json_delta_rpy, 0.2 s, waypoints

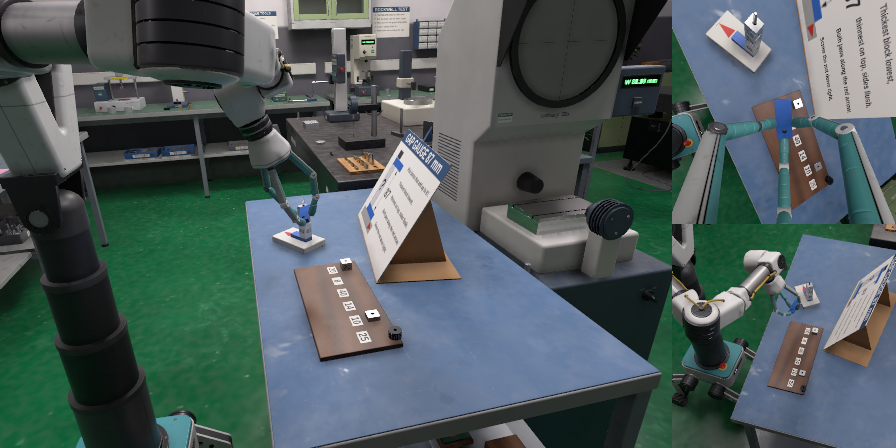R 485 -10 159, 36 14 -92, 68 -72 16, 24, tips 0 -18 199, 16 9 200, -16 10 199. Base. Camera 422 -883 498, 14 91 -38, 99 -17 -3

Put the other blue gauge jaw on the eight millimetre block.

{"arm": {"position": {"x": 4.5, "y": 42.9, "z": 4.3}, "rotation": {"roll": -6.6, "pitch": 2.5, "yaw": 18.4}, "grip": 0.06, "thumb": {"thumb_x": 0.0, "thumb_y": 9.6, "thumb_z": -2.6}, "index": {"index_x": -14.8, "index_y": -9.8, "index_z": -5.9}, "middle": {"middle_x": 11.7, "middle_y": -6.6, "middle_z": -4.0}}, "base": {"forward": 0.0, "left": 0.1, "turn_left": 0.0}}
